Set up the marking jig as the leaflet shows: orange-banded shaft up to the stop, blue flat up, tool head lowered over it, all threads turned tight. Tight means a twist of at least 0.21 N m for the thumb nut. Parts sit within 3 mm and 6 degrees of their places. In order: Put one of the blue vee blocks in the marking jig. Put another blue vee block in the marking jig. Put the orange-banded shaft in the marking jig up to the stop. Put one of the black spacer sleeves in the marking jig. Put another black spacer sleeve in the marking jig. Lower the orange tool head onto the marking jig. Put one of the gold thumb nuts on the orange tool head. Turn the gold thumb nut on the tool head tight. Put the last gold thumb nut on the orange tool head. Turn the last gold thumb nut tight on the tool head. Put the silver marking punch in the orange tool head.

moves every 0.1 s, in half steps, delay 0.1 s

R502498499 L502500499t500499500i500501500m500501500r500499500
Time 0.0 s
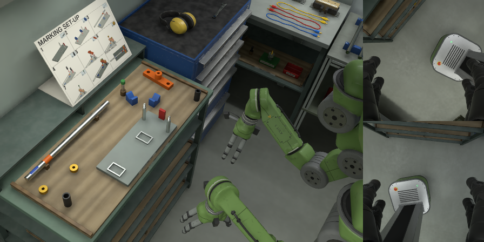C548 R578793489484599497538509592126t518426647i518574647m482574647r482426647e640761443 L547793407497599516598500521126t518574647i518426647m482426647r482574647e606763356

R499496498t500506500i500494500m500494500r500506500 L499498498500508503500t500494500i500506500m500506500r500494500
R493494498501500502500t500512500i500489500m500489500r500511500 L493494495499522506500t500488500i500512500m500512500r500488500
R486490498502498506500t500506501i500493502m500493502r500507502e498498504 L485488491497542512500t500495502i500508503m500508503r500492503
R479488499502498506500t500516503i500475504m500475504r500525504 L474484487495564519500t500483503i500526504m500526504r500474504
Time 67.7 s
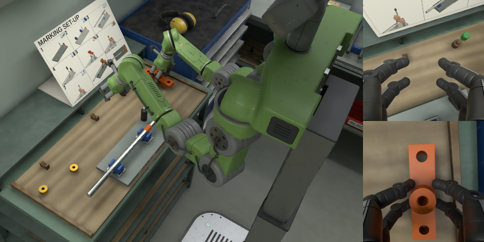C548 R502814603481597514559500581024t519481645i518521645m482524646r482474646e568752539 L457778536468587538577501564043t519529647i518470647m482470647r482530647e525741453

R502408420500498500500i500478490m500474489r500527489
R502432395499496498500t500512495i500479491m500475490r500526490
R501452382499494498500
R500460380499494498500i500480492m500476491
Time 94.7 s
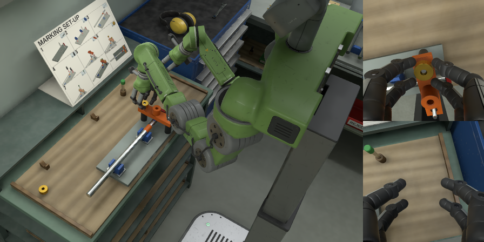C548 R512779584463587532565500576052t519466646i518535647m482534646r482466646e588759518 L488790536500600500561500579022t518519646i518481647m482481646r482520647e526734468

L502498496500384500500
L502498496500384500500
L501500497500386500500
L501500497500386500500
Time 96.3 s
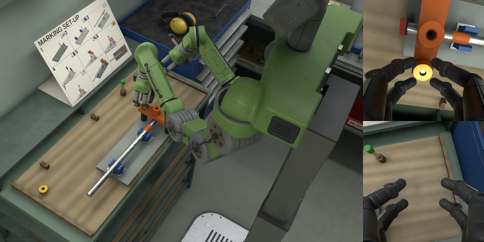C548 R512779583463587532565500576052t519466646i518535647m482534646r482466646e588759518 L488790536500600500473500404021t518519646i518481647m482481647r482519647e525746470

L501498497502384499500
L501498497500384500500
L501498497500384500500
L501500497500384500500
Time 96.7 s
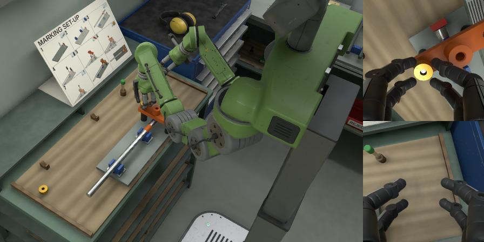C548 R512779583463587532565500576052t519466646i518535647m482534646r482466646e588759518 L488790536500600500558500418021t518519646i518481647m482481647r482519647e525748470

L502502496500386500500
L502502496500416500500
L501500497502462499500
hold
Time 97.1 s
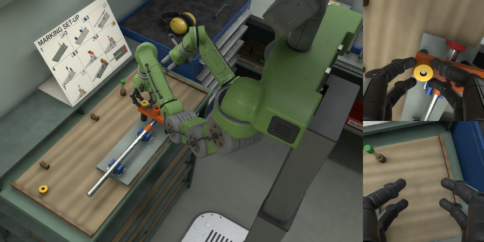C548 R512779583463587532565500576052t519466646i518535647m482534646r482466646e588759518 L489791536500600500597500475021t518519646i518481647m482481647r482519647e525749471

L500498496
Li500501500m500501500r500499500
L501500497t500495500i500505500m500505500r500495500
L501502497500504500500
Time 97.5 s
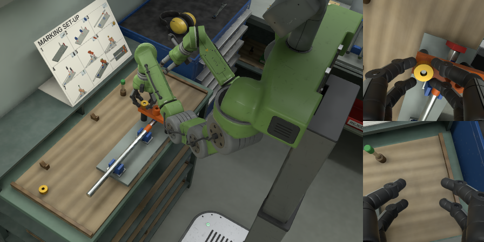C548 R512779583463587532565500576052t519466646i518535647m482534646r482466646e588759518 L488791536500600501597500476021t518519646i518482647m482481647r482519647e524749470

L502502496t500495500i500505500m500506500r500494500
L502500496500504500500t501500500i500506500m500506500r500494500
L501500497500532500500t500501500i500506500m500506500r500494500
L501500497500574500500i500500499m500506500r500494500
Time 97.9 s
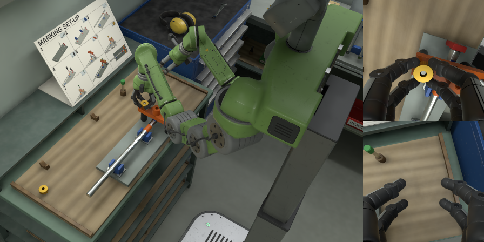C548 R512779584463587532565500576052t519466646i518535647m482534646r482466646e588759518 L488791536500600500596500471012t519515647i518487647m482487647r482512647e524749470

L502500496501600502500t500499500i500503499m500502499r500497499
L502500496501608502500t500493497i500511495m500510495r500489495
L502500496500608500500t500487495i500521491m500516491r500483491
L503500498500608500500t500485493i500526488m500521489r500479489
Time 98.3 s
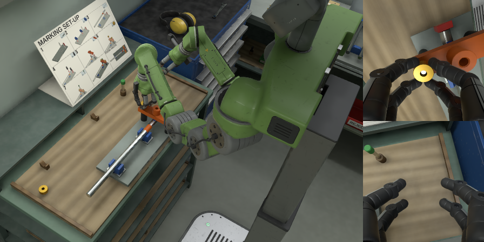C548 R512779583463587532565500576052t519466646i518535647m482534646r482466646e588759518 L488792536500600501551501414011t519513646i518486647m482491646r482508646e525749470

L503498498500608500500m500519490r500483491
L504496495500608500500m500517491
L504496495500608500500t499488495i500523489m500516492
L504498495500606500500
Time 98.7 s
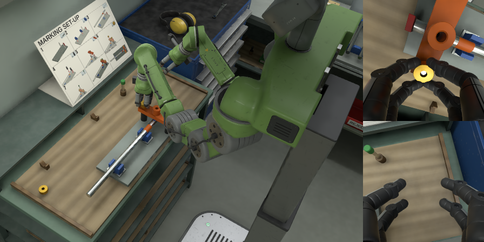C548 R512779584463587532565500576052t519466646i518535647m482534646r482466646e588759518 L488792536500600500471501404007t519511645i518488647m482494645r482507645e525747470

L503496494501608502500
L503496494501608502500
L503498494500606500500
L500498493500606500500
